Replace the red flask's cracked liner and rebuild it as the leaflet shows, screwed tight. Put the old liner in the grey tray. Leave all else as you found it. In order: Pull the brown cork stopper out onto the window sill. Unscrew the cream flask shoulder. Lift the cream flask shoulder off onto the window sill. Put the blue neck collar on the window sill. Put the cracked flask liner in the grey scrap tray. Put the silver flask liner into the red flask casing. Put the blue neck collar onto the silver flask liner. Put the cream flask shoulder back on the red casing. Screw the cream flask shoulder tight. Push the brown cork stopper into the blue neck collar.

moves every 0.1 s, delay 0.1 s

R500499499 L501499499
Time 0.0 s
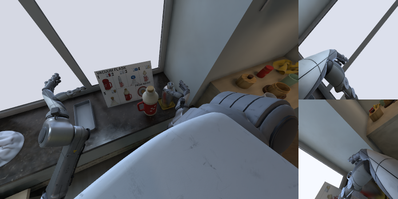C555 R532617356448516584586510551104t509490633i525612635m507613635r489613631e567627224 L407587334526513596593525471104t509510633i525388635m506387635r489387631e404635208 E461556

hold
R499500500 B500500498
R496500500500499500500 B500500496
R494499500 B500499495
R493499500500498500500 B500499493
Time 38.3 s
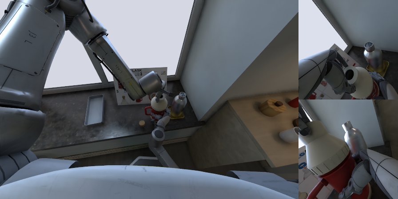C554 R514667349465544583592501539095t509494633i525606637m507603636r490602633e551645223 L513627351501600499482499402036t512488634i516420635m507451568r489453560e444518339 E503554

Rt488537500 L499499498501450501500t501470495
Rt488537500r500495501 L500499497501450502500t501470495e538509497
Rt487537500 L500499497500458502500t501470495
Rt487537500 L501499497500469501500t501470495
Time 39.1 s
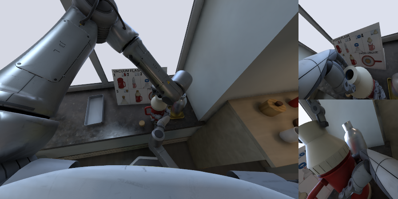C554 R514667349465544583592501539094t509494633i525606637m507603636r490602632e551645223 L512627351500600500571500429036t512488634i516420635m507451568r489453560e460524338 E503554

Rt487537500r500495501 L501499499500500500500t500475496i503525494
Rt487537500 Lt500489499i501510498
Rt487537500 L501499499500501500500t500501500i500499500
Rt487537500r500496500 L501499499500502500500
Rt487537500 L500499499500502500500t500501500
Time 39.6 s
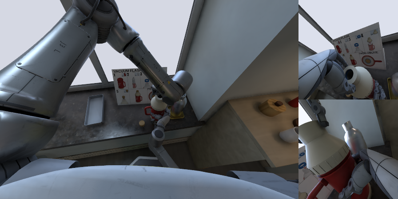C554 R514667349465544583592501539094t509494633i525605637m507603636r489602633e551645223 L512627350500600500570500429039t512489634i515417635m507451568r489453560e460524338 E503554

Rt487537500 L500499499500505500500t500501500i501501500
Rt487537500r501495501 L500499499500508500500t500503500i501500500
Rt487537500 L501499500500516499500t499505500i501494500m500501502r500501502e493494500
Rt487537500 L501499500500525499500t499506500i501488500m500502507r500502505
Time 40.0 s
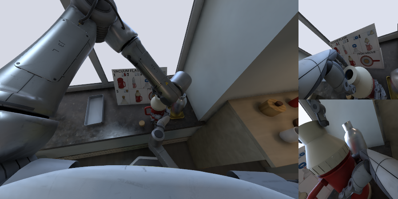C554 R513667349465544583592501539094t509494633i525605637m507603636r490602633e551645223 L512627351500600500563500422041t512491634i516415635m507451568r489453560e459523338 E503554

Rt487537500r500496500 L500499499500536500500t500504500i501488500m500502508r500501506
Rt487537500 L500500499500545500500t500501500i500494500m500501508r500501506e470493503
Rt487537500 L500500499500549499500t500498500i499500500m500500506r500501505
Rt487537500 L501499498500551499500t500497500r500502504e457495502
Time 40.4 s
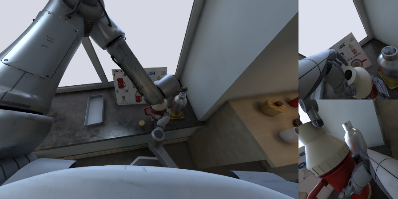C554 R513667349465544583592500539094t509493633i526605637m507603636r490602632e551645224 L513627351499600500509500400050t511495634i517404635m507453577r489455567e451520339 E503554

Rt487537500r500495501 L500499498500551499500i500502500r500501503
Rt486537500 L500499498499551499500m500500501e454501499
Rt486537500 L499500498499551499500
Rt486537500r500496500 L499499498499551498500e466503497
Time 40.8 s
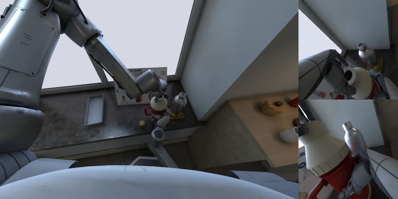C554 R514667349465544583592500539094t509493633i526605637m507603636r489602633e551645223 L514627350498600501430499429047t511493634i516406635m507453580r489457571e430518338 E503554

Rt486537500 L499499498499551498500
Rt486537500 L499499498499550499500
Rt486537500m500484499 L499499499499551500500
Rt486537500r500495501 L499499499499551500500
